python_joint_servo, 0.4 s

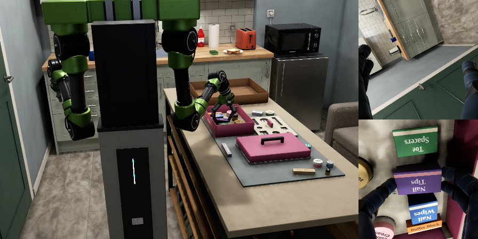R joints 38 1 115 -23 -95 -137, 374 -478 62, -1 17 -99, -5 98 17, 61, tips 0 -39 145, 12 39 146, -12 39 146. L joints 26 -3 142 0 -109 -48, 499 351 247, 89 -10 -45, -36 45 -82, 126, tips 0 75 145, 12 -74 147, -12 -74 147. Torso joints 688. Base. Camera -1467 -47 827, 92 -10 -38, -11 -99 -2
right.servo_j([0.658, 0.018, 2.015, -0.395, -1.660, -2.390])
right.gripper.move(0.061)
right.move_thumb(0.000, -0.039, 0.145)
right.move_index(0.012, 0.039, 0.146)
right.move_middle(-0.012, 0.039, 0.146)
left.servo_j([0.457, -0.053, 2.473, 0.006, -1.903, -0.832])
left.gripper.move(0.126)
left.move_thumb(0.000, 0.075, 0.145)
left.move_index(0.012, -0.074, 0.147)
left.move_middle(-0.012, -0.074, 0.147)
torso.move(0.688)
base.move(0.000, 0.000, 0.000)

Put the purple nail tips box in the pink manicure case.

right.servo_j([0.657, 0.013, 2.009, -0.395, -1.649, -2.384])
right.gripper.move(0.063)
right.move_thumb(0.000, -0.041, 0.145)
right.move_index(0.012, 0.041, 0.147)
right.move_middle(-0.012, 0.041, 0.146)
